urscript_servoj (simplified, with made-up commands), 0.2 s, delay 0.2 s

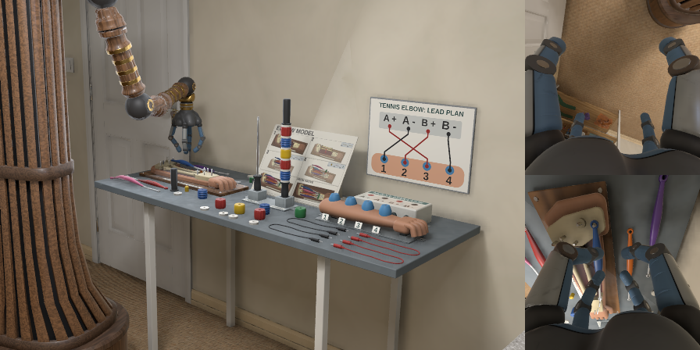R joints 32 14 -35 90 8 -101 74, 629 -280 121, 0 0 -100, 33 -94 0, 51, tips 0 -35 179, 35 0 179, 0 35 178, -35 0 179. L joints -68 -29 87 111 35 -102 42, 463 521 199, 9 -7 -99, -64 -77 -1, 195, tips 0 110 179, 110 0 179, 0 -110 179, -110 0 179. Torso joints 591. Base. Camera -1962 -1677 706, 90 36 -23, 37 -93 1
right: servoj([0.5629, 0.2474, -0.6047, 1.5638, 0.1403, -1.7629, 1.2917])
right: rq_move(189)
right: set_thumb([0.000, -0.035, 0.179])
right: set_index([0.035, 0.000, 0.179])
right: set_middle([0.000, 0.035, 0.178])
right: set_ring([-0.035, 0.000, 0.179])
left: servoj([-1.1783, -0.4982, 1.5134, 1.9397, 0.6039, -1.7816, 0.7300])
left: rq_move(0)
left: set_thumb([0.000, 0.110, 0.179])
left: set_index([0.110, 0.000, 0.179])
left: set_middle([0.000, -0.110, 0.179])
left: set_ring([-0.110, 0.000, 0.179])
set_torso([0.591])
set_base([0.000, 0.000, 0.0000])

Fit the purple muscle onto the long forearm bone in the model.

right: servoj([0.4562, 0.4660, -0.6083, 1.2544, 0.2627, -1.6417, 1.3073])
right: rq_move(188)
right: set_middle([0.000, 0.036, 0.178])
left: servoj([-1.1742, -0.4978, 1.5112, 1.9408, 0.6042, -1.7810, 0.7283])
